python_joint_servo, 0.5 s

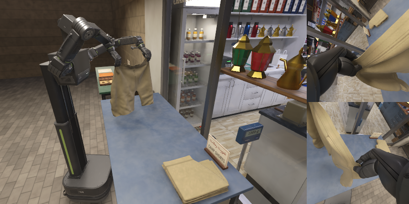R joints 140 7 -106 110 112 -69 122, 372 90 535, -19 28 -94, 89 -35 -29, 0, tips 17 43 101, 19 52 107, 3 43 104, -11 40 102, -23 42 92. L joints 119 59 -107 88 104 -58 -22, 598 300 533, 20 16 -97, -69 72 -2, 0, tips 14 -42 101, 19 -52 106, 5 -48 105, -11 -42 102, -23 -44 92. Torso joints 918. Base. Camera 726 -1215 835, -4 90 -43, 100 5 0
right.servo_j([2.441, 0.119, -1.853, 1.917, 1.963, -1.208, 2.127])
right.gripper.move(0.000)
right.move_thumb(0.017, 0.043, 0.101)
right.move_index(0.019, 0.052, 0.107)
right.move_middle(0.003, 0.043, 0.104)
right.move_ring(-0.011, 0.040, 0.102)
right.move_little(-0.023, 0.042, 0.092)
left.servo_j([2.070, 1.028, -1.865, 1.542, 1.809, -1.006, -0.391])
left.gripper.move(0.000)
left.move_thumb(0.014, -0.042, 0.101)
left.move_index(0.019, -0.052, 0.106)
left.move_middle(0.005, -0.048, 0.105)
left.move_ring(-0.011, -0.042, 0.102)
left.move_little(-0.023, -0.044, 0.092)
torso.move(0.918)
base.move(0.000, 0.000, 0.000)

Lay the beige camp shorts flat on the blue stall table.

right.servo_j([2.349, -0.161, -1.741, 1.708, 2.019, -1.274, 2.405])
right.move_thumb(0.019, 0.071, 0.079)
right.move_index(0.016, 0.023, 0.092)
right.move_middle(0.004, 0.035, 0.099)
left.servo_j([2.001, 1.075, -1.838, 1.522, 1.842, -0.973, -0.741])
left.move_thumb(0.019, -0.071, 0.079)
left.move_index(0.016, -0.023, 0.092)
left.move_middle(0.004, -0.037, 0.099)
